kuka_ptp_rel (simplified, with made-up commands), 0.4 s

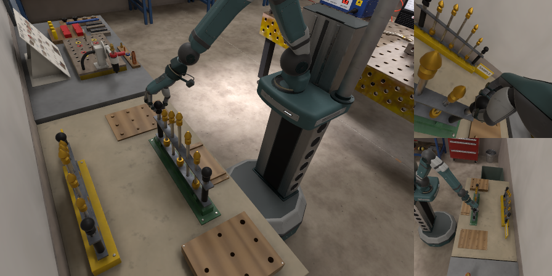R joints 22 22 119 0 -3, 560 -185 212, 2 -4 -100, 94 -33 3, 16, tips 15 29 124, 24 60 126, 6 61 125. Torso joints 628. Base. Camera 881 586 837, -43 -59 -69, -83 55 5

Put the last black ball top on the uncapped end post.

PTP_REL {A1 -0.01, A2 1.53, A3 0.26, A4 -1.79, A5 0.01}
GRIP(1.7)
